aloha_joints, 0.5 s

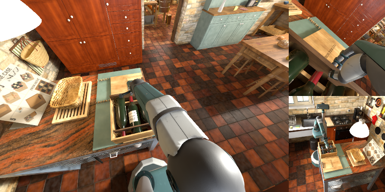R joints -96 32 89 18 6, -25 658 1104, -8 7 -99, -1 100 7, 7, tips 16 36 124, 21 59 125, 4 58 126. Torso joints 701. Base. Head 75 55. Camera -41 243 1641, 15 55 -82, 97 -26 0
[-1.671, 0.554, 1.560, 0.308, 0.113, 0.08, 0.016, 0.036, 0.124, 0.021, 0.059, 0.125, 0.004, 0.058, 0.126, 0.701, 0.000, 0.000, 0.000, 1.307, 0.961]

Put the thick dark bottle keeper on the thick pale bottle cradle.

[-1.674, 0.572, 1.565, 0.281, 0.128, 0.00, 0.016, 0.055, 0.117, 0.021, 0.049, 0.121, 0.004, 0.051, 0.123, 0.701, 0.000, 0.000, 0.000, 1.304, 0.960]
